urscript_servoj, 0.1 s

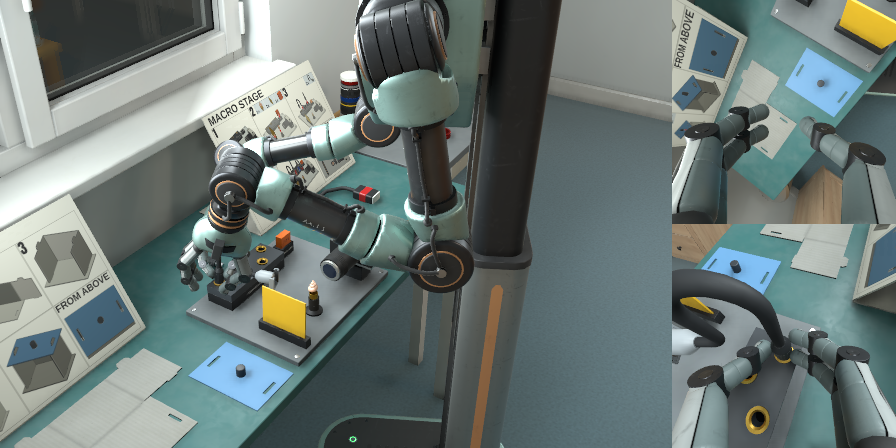R joints 2 -3 74 45 -77 -7, 420 -50 800, 4 72 -69, 100 -7 -1, 16, tips 0 -20 145, 12 13 147, -12 13 147. L joints -18 0 134 9 -98 2, 364 200 964, 29 -16 -94, -96 -1 -29, 30, tips 0 24 145, 12 -22 147, -12 -23 147. Torso joints 841. Base. Camera 66 1192 1744, 8 -83 -55, -100 -9 0
servoj([0.0344, -0.0453, 1.2844, 0.7807, -1.3440, -0.1233]) # right
rq_move(222) # right
set_thumb([0.000, -0.020, 0.145]) # right
set_index([0.012, 0.013, 0.147]) # right
set_middle([-0.012, 0.013, 0.147]) # right
servoj([-0.3192, -0.0038, 2.3374, 0.1585, -1.7186, 0.0357]) # left
rq_move(195) # left
set_thumb([0.000, 0.024, 0.145]) # left
set_index([0.012, -0.022, 0.147]) # left
set_middle([-0.012, -0.023, 0.147]) # left
set_torso([0.841])
set_base([0.000, 0.000, 0.0000])

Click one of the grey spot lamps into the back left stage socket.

rq_move(228) # right
set_index([0.012, 0.007, 0.147]) # right
set_index([0.012, -0.022, 0.146]) # left
set_base([0.000, 0.000, 0.0003])
